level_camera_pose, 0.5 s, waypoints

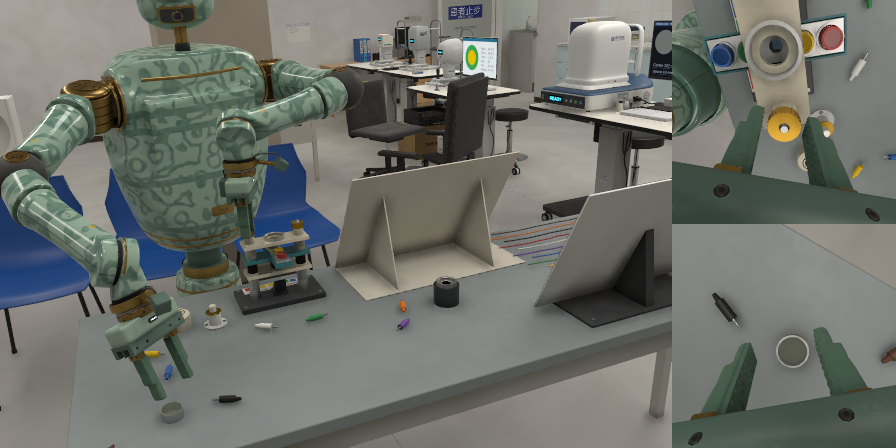R -296 534 796, 32 93 -16, -46 0 -89, 52. L -217 426 1180, -1 100 0, -4 0 -100, 35. Base. Camera 603, -2 34 94, 100 7 0
R426634449532593484454500411052 L446606545499600500496500400035 B500500500

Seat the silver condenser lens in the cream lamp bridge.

L446606545499600500593501462035
